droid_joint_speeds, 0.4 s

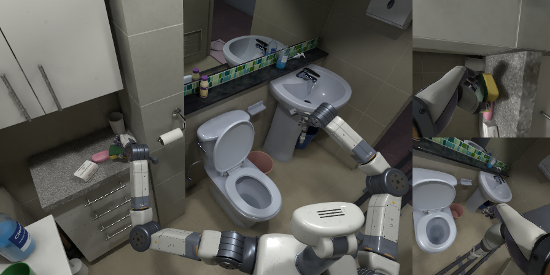R joints 113 10 -76 69 -107 95 -124, 625 4 196, 0 0 -100, 100 0 0, 96, tips 15 -12 123, 21 106 124, 4 106 125, -13 107 122, -28 104 102. L joints 2 67 42 90 31 -75 -27, 415 793 57, -6 69 -72, -97 -22 -13, 43, tips 15 -16 125, 21 -74 125, 4 -74 125, -12 -67 122, -28 -70 109. Torso joints 462. Camera -265 275 988, 68 12 -72, 23 -97 5

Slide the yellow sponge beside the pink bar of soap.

[0.00, 0.00, 0.00, 0.00, 0.00, 0.00, 0.00, 0.00, 0.000, 0.000, 0.000, 0.000, 0.000, 0.000, 0.000, 0.000, 0.000, 0.000, 0.000, 0.000, 0.000, 0.000, 0.000, -0.07, -0.15, 0.01, 0.04, -0.08, 0.09, 0.00, 0.71, 0.000, 0.000, 0.000, 0.000, 0.000, 0.000, 0.000, 0.000, 0.000, 0.000, 0.000, 0.000, 0.000, 0.000, 0.000, 0.000]
